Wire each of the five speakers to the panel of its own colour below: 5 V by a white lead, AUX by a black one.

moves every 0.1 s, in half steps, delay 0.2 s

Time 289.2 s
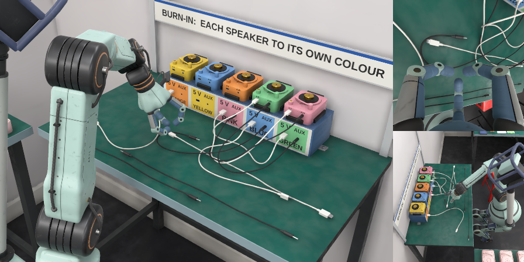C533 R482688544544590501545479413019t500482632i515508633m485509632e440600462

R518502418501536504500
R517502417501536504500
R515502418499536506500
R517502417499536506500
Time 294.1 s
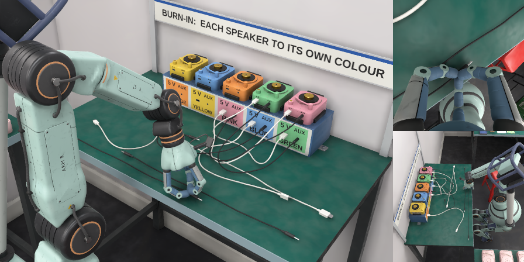C533 R495702493529593479486482403001t500491632i506503629m492505633e425599453

R497476502i498499500m506496496
R498488501
hold
hold
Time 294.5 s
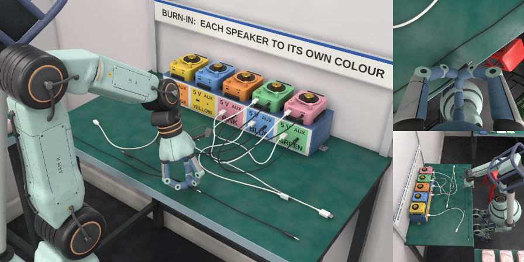C533 R495697494529593479486482403001t500491633i506503630m493505633e423599450

hold
hold
hold
hold
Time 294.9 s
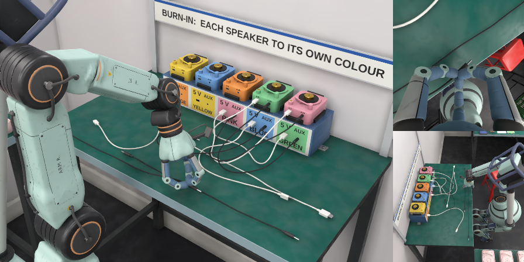C533 R495697494529593479486482403001t500491633i506503630m493505633e423599450

hold
hold
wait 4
R487486509
R474472521500498500500
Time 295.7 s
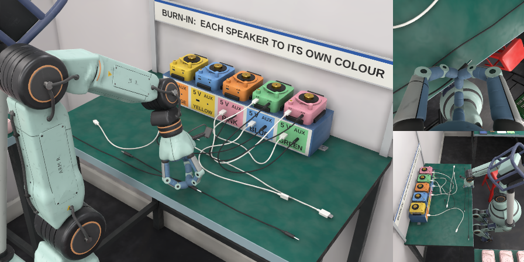C533 R495697494529593479486482403001t500491633i506503630m493505633e423599450

R462460542500492500500
R458456562499486498500t500505497i497499499m506495495
R465468574500476497500
R478486580500468497500i496498498m507495494
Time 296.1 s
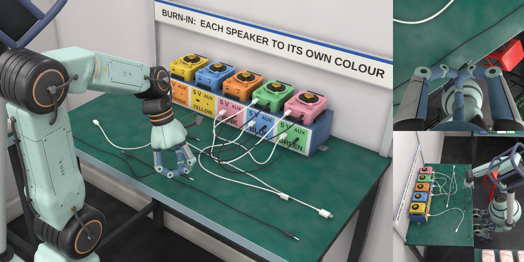C533 R487689503531593480491482402001t500491633i506503630m493505633e427599445

R485496582498462497500t500506496m508494494
R490502581498462497500i495498497m508494493
R491504580500462497500
R492502577502462496500
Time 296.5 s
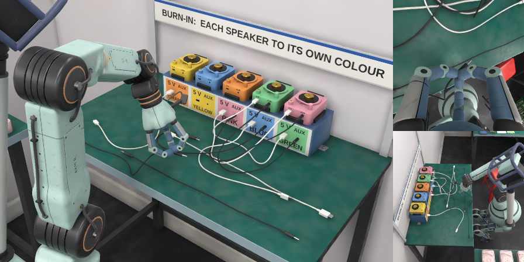C533 R484687521538592488516480403000t500491633i506503630m493505634e435599450

R490502579501462494500
R490502579501462494500
R490502579502464496500i496498498m507494494
R490500579502464496500m508494493
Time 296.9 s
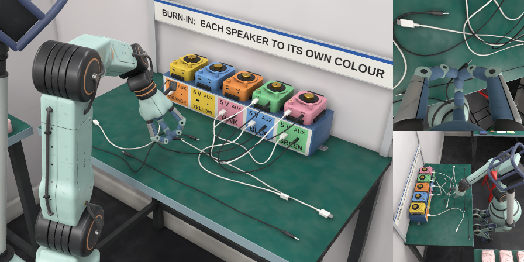C533 R482688538543590499542479412000t500491633i506503630m493505634e439600459

R488500575503464493500i495497497
R486500577503462493500
R486498577504462495500
R487498578505462494500
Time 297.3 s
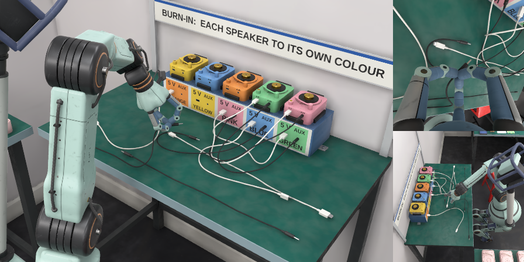C533 R479688556545588512564477427000t500491633i506503630m493505634e441601467

R488500575505464494500
R486500577505464494500
R485498575505464494500
R485498575505462494500
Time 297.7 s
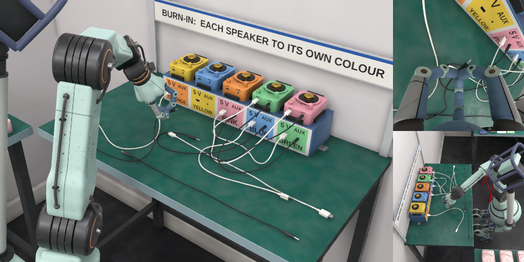C533 R476687573544586527581475446000t500491633i506503630m493505634e442603475

R489502577505462494500
R493510576505466494500
R504526561505480497500
R515538546502490499500
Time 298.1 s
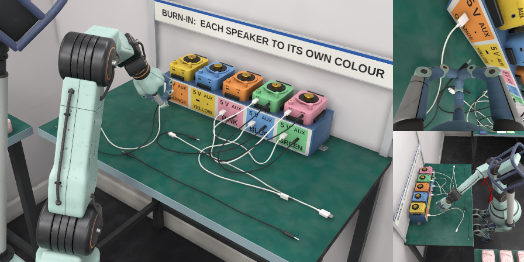C533 R473688590539583540591472469000t500491633i506503630m493505634e443606483

R522534534
R521520526i496498498m507495494
R512508513t500505497i497499499m506495495
R503502505502500499500
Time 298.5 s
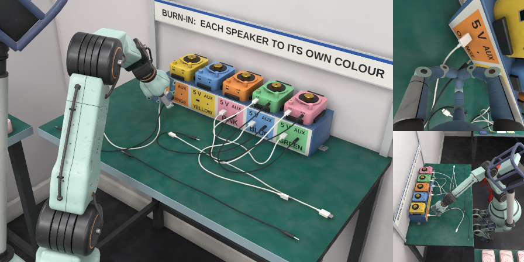C533 R477695599538583542592472473000t500491633i506503630m493505634e444609492

hold
hold
hold
hold
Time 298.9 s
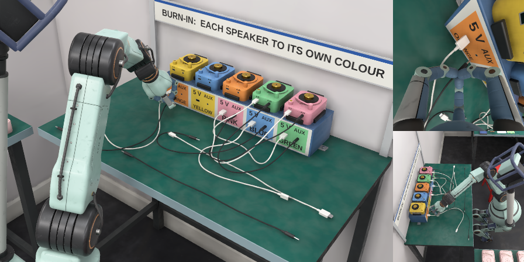C533 R478695599538582543592472473000t500491633i506503631m493506634e444610492

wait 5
R508500504
R513500508
R513500511
R509500509
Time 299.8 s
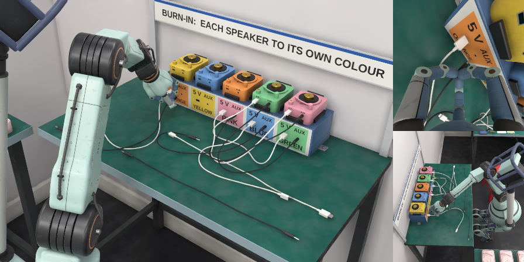C533 R479695600538582543592472473000t500491633i506503631m493506634e445610493

R505500506
R503502505
R505502504
R505502504
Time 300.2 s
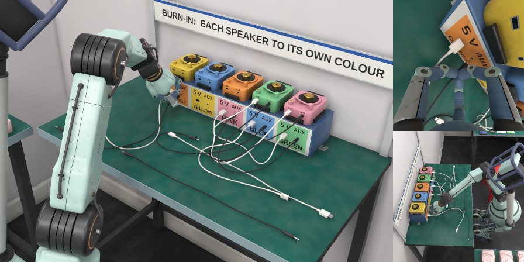C533 R481695602538582543592472473000t500491633i506503631m493506634e445611495

R505500506
R505500506
hold
Rt500506496i497498498m507495494
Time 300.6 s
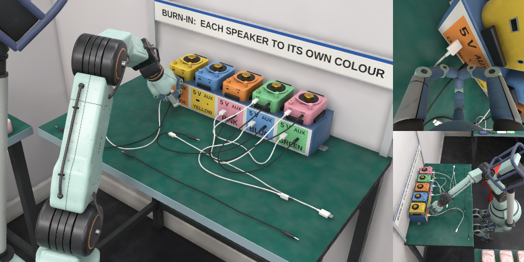C533 R482695603538582543592472473000t500491633i506503631m493505634e445612496

Ri496498497m508494493
Rt500507495i495497497m509494493
hold
hold
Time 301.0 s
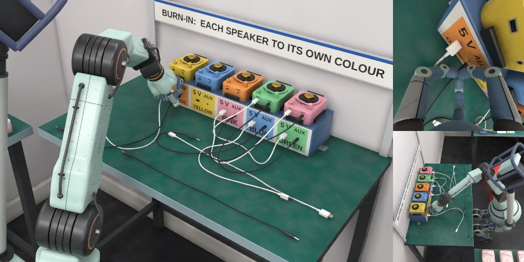C533 R482695603538582543592472473000t500491633i506503631m493506634e446612496

hold
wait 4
R503500500506500495500t500508494i493497495m510493491
R502500503511500492500t500512491i488494491m516490486
R503498505511500492500t500514489i486492488m518488483
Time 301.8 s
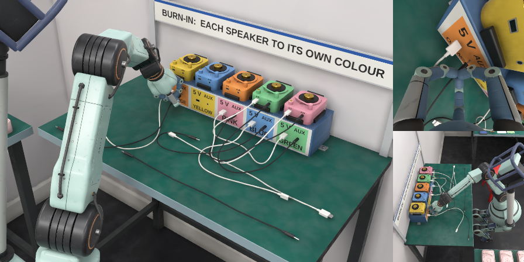C533 R482695603539581544592471472000t500491633i506503631m493506634e445611495

R506498508510500493500i486492487
R508502511t500514489
R509500513
R512500513
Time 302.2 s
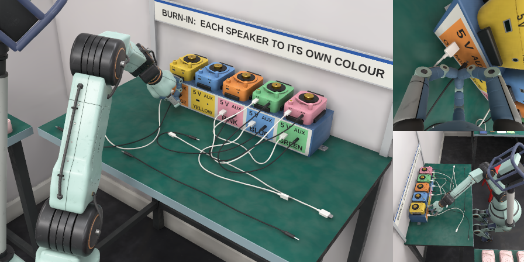C533 R482695604542576549590469470000t500491633i505503631m493505634e445611494

R514500517
R517502517
R516504516
hold
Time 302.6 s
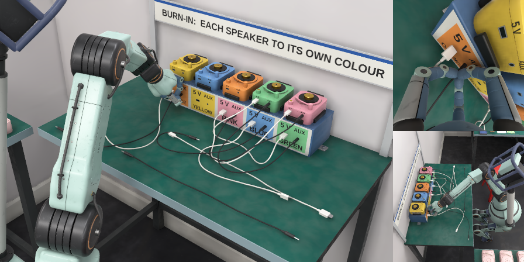C533 R483694605542576549590469470000t500491633i505502630m493505633e445612496

hold
hold
R509504506t500513493i489495492m516491487
R504504499t500511494i492496494m513492490
R501504494t500510495i493497495m511493491
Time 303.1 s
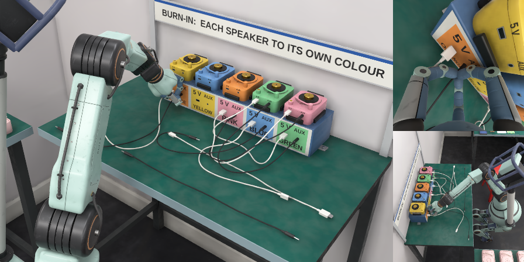C533 R483694605542576549590469471000t500490632i505502630m492505633e445611495

R499504491t500508495i495498496m510494492
Rt500507496i495498497m509494493
Ri495498497m507494494
Rt500506496i496498497
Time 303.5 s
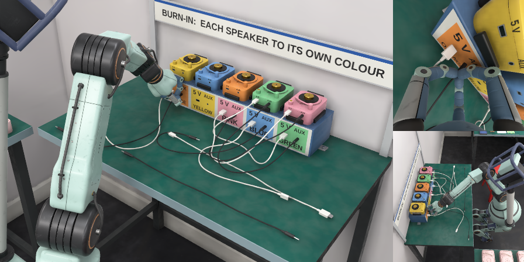C533 R483694605542576550590469470000t500491633i506503631m494505633e445611494

hold
Ri496499498m506495495
R498502494t500504497i498500499m503496496
R496502491t500499498i502502500m498499498
R492494486t500493499i507505501m493502499
R489484481t500495500i505504502m494502500
R483470476494500505500t500493501i507504502m493504501
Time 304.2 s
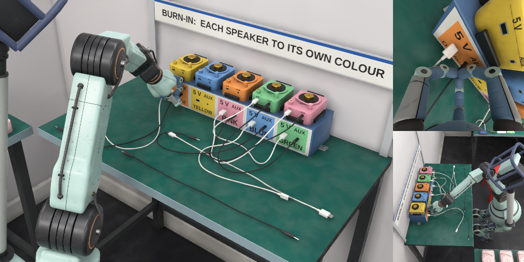C533 R482694603543576549590469470001t500490633i507504631m493505632e445610493

R478462469487498509500t500496500
R483468466484488512500i503502500
R492482464485476510500
R501492467490468507500
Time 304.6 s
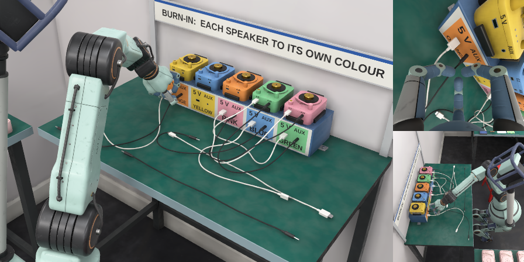C533 R478688597539580546592471474017t500483633i514508633m486508633e444607487

R506500471492466503500
R511502475492464503500
R511504475492464503500
R509504474494464502500
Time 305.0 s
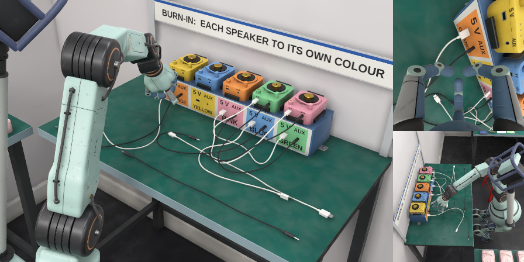C533 R478687591524585546596474498019t500482632i515509633m485509633e444605480

R509502474496464501500
R511500475496464501500
R510502473493464500500
R509504474496464501500
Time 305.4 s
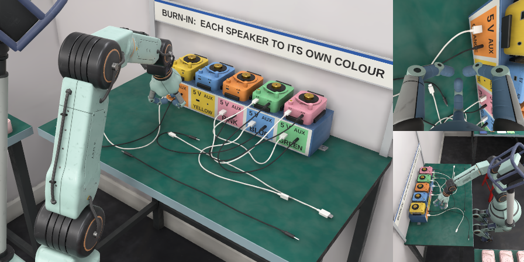C533 R480687585511587548594475524019t500482632i515509633m485509633e444604477

R509504471496462501500
R509502471496462501500
R509502471497464500500
R510502473500464500500
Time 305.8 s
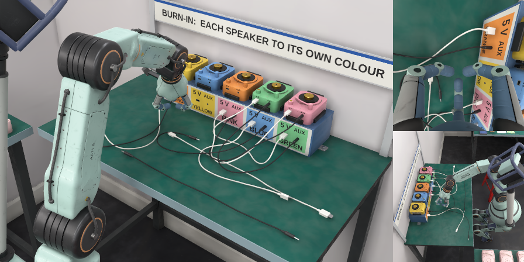C533 R482688578497589545583477550019t500482632i515509633m485509633e445604477

R511502470500462500500
R511502470498464501500
R509502469497464500500
R509502469499464498500
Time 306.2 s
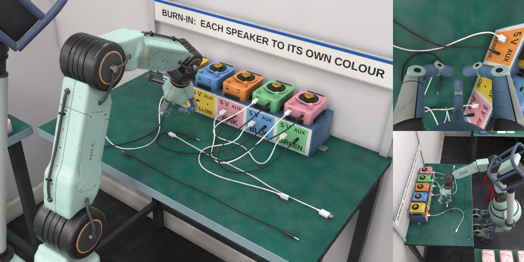C533 R483688572485589542567477571019t500482632i515509633m485509633e447604477

R509502469500464500500
R511502470500464500500
R511506470500464500500
R509526474500470500500
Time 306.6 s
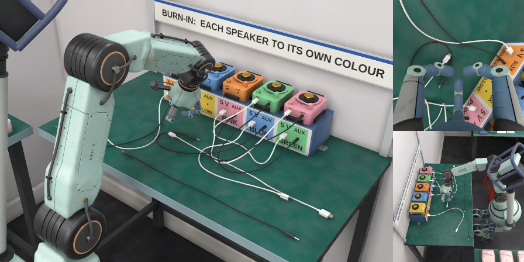C533 R485689565475590536545478587019t500482632i515509633m485509633e449605478

R505546479500476500500
R503550488500486500500
R502540496
R499522498
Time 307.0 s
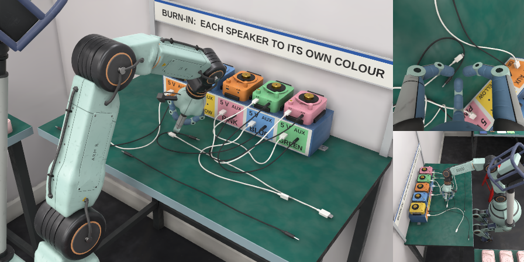C533 R486696559468590530526478594019t500482632i515509633m485509633e452607481

hold
R500500500
hold
R498502501
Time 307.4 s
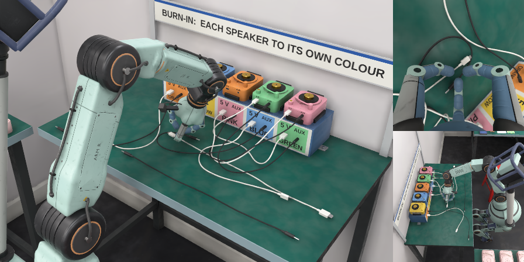C533 R486700559467590530525477594019t500482632i515509633m485509633e453607482

R490506510
R480510517497500500500
R478518518
R482522516
R490522507500498500500
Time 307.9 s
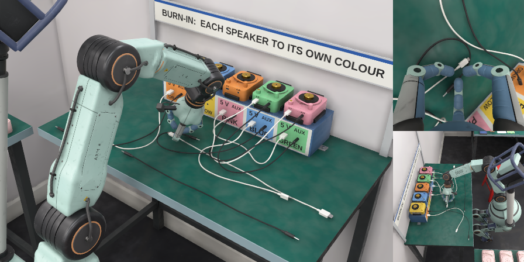C533 R484702561468590529525479594019t500482632i515509633m485509633e453608484

R497518502
R500512500500500500500
Rm499500500
hold
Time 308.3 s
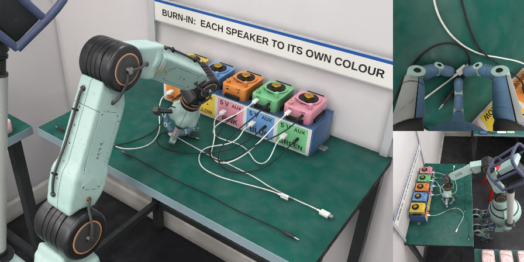C533 R482706563468590529524479595018t500483632i515509633m486509632e454609485

hold
R496504501t500504501i496497500m503497501
hold
Rt500504501i496497500
R497504502t500504500i496498500m504497500
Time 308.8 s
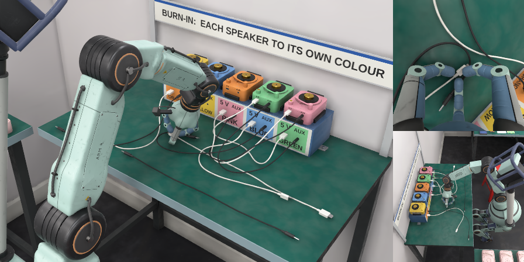C533 R482706563468590529524478595013t500486632i513507633m487508632e453609485

Rt500501499i498499499m501499499
R497504500t500503498i496498497m504497497
Rt500503498i495497497m505497497
Rm505496497
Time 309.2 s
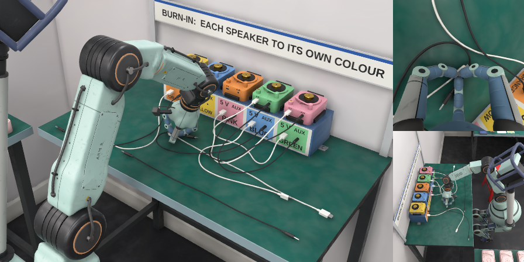C533 R482706563468590529524478595007t500489632i509505632m489507632e453609485

Rt500503499i496498498m505496498
Rt500503498i497498498m505496497
R498496501t500504498i496498498m506495497
R500490500
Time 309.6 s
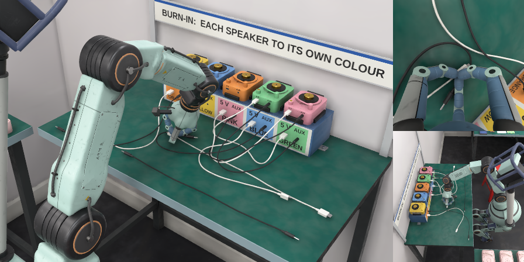C533 R482706563468590529524479595002t500490632i505503630m491506631e453609485

R502478499m506496496
R503468498t500503498i498499499m504497497
R505464497
R505468497
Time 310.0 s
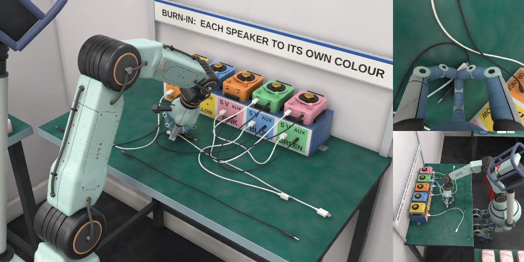C533 R482702563468590529524479595001t500490632i505503630m492505632e452608484

R503482498
R500494500
hold
hold
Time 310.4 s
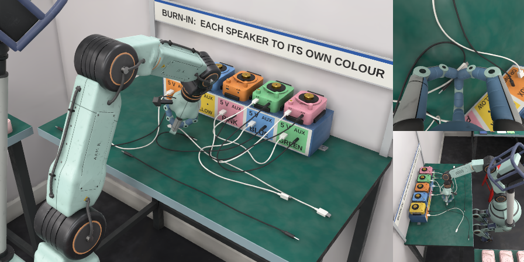C533 R482697562468590529524479595001t500490632i505503630m492505632e451607482

R485498510504500502500
R468494523508502504500
R451490535510502507500
R443490541513502508500
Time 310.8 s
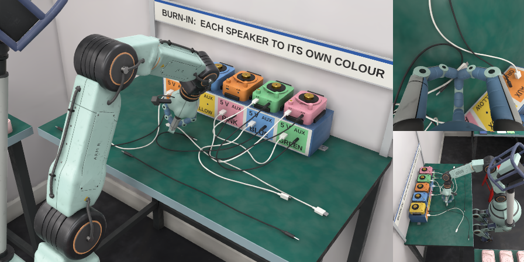C533 R479696565466589531525476594001t500490632i505503630m492505632e451607482

R439490546513504508500
R438490547512506506500
R436492548510506507500
R435492549509508506500t500504498i497499498
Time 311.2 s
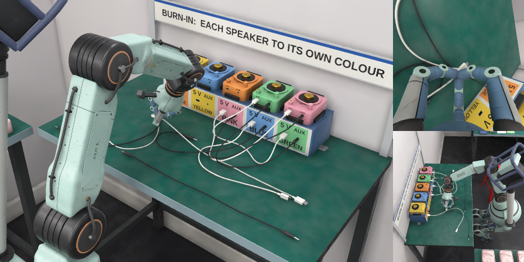C533 R466694575463584540529470591001t500490632i505503630m492505632e448606482

R435494549507510503500i496498498m505496496
R432494549505510504500t500505497i496498497m506496495
R432496549504510502500
R433498551503512500500
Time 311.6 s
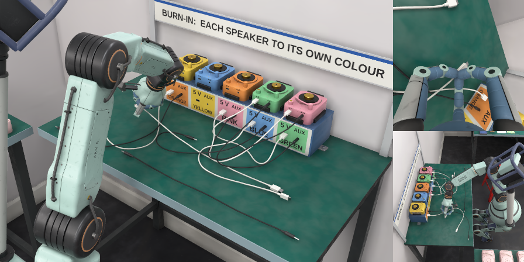C533 R451693587463581547536466587001t500490632i505503630m492506632e446606483

R433498551500512500500
R431496552500514500500i497498498m505496496
R432498549500518500500t500504498m504496497
R432496546501522502500m505496496
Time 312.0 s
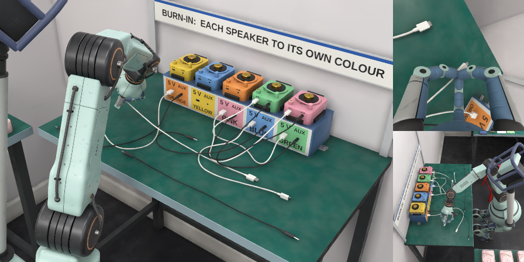C533 R436692598468580550544466583001t500491632i505503630m492506632e444607487

R436498541501524502500m504496497
R439496539500526500500i497499499
R447496533500528500500
R454496525500530500500
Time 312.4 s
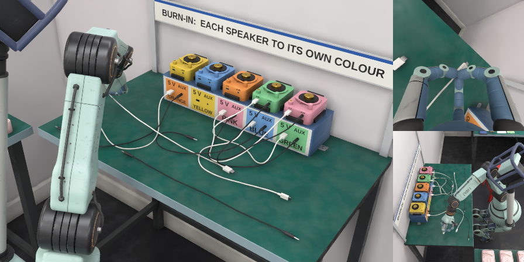C533 R422691608477580555558466574001t500491632i505503631m492506632e441609492

R462496520500530500500
R469496515500528500500
R472498513501528502500
R472498513503528500500
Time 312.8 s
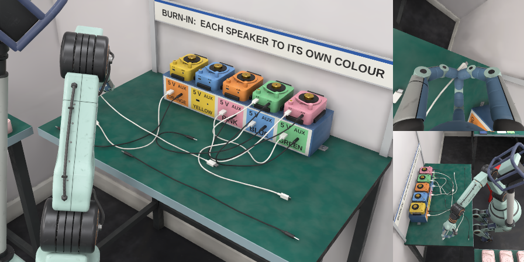C533 R414691613490581558572466560001t500491632i505503631m492506632e437610496

R474498511502528499500
R474496511500528500500
R472496513500528500500
R473496514500528500500
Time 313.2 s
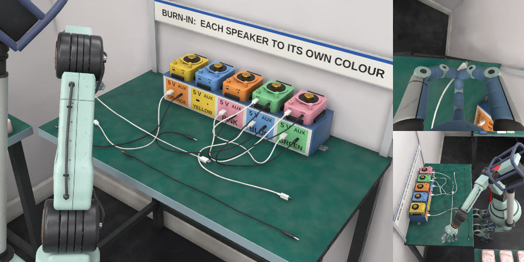C533 R408690616502580560583466543001t500491632i505503631m492506632e432612499

R473496514500528500500
R472496513500528500500
R471498511500528500500
R472498513500526500500
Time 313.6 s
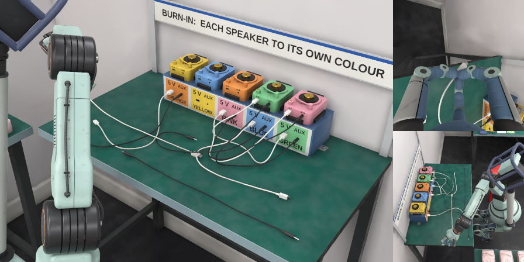C533 R402689619514580558591466525001t500491632i505503631m492506632e426615505

R472498513500526500500
R472496513500528500500
R472496513500528500500
R473498514500526500500
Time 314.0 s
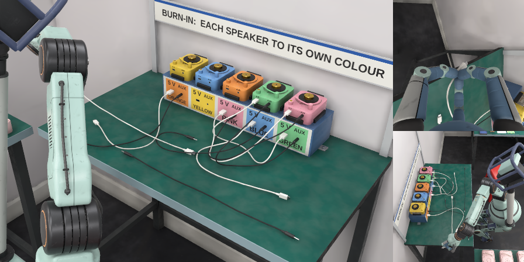C533 R397688621526580554594466506001t500491632i505503631m492506632e419620511

R479498512500520497500
R484498509500514497500
R491500504500508500500
hold
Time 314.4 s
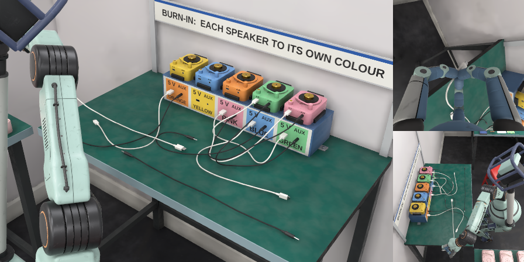C533 R392688624535580549593465491001t500491632i505503631m492506632e412627517

hold
hold
hold
hold
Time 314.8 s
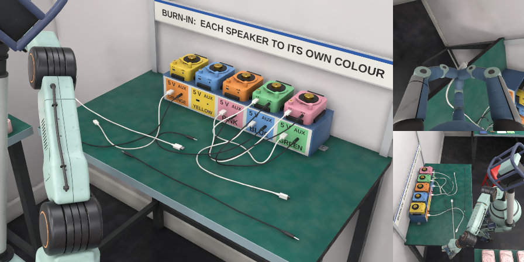C533 R392688624535580549593466490001t500491632i505503631m492506632e411627517

R515502507502508499500
R530506515500516497500
R546512523501524494500
R561516530503530493500
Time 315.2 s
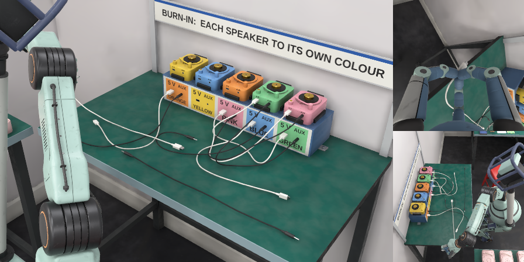C533 R395688625538580547592465484001t500491632i505503631m492506632e411629519

R574518531503534493500
R583516527503534493500
R593510512503530493500
R599502493503524493500
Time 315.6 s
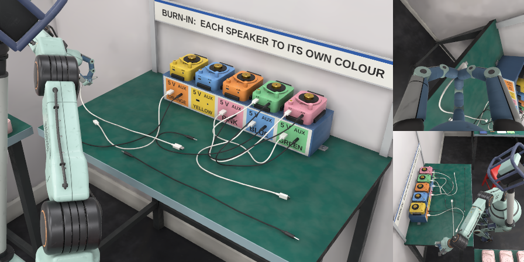C533 R411692631552577537584461462001t500491632i505503631m492506632e411639527

R595492471502516496500
R595486457500508497500
R589480446499500498500
R588476441498494501500
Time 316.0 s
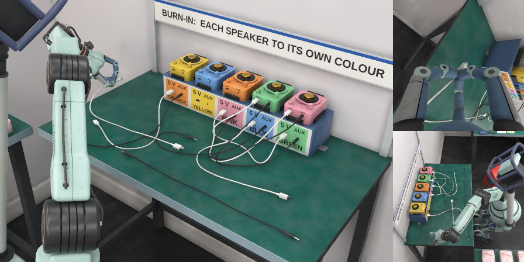C533 R432691626559575531577459451001t500491632i505503631m492506632e420633524

R586470441497488502500t500504497i497498497m506496496
R581464444495482503500t500504498i497498498m505496497
R578458444495474506500t500504497m506496496
R575454446495468506500t500505497i496497497
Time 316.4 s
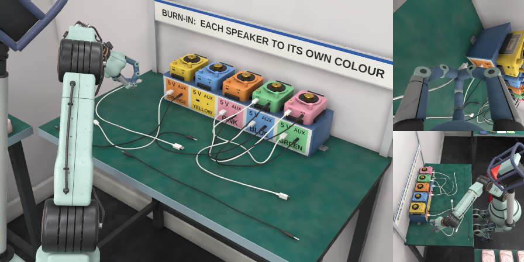C533 R451685613555576535582459459001t500491632i505503631m492505632e433618508

R572456453496466505500i495497496m507495494
R566462462498468504500
R552480487505480497500i496497497m506496495
R535498512511490492500t500504498i497498498m505496496
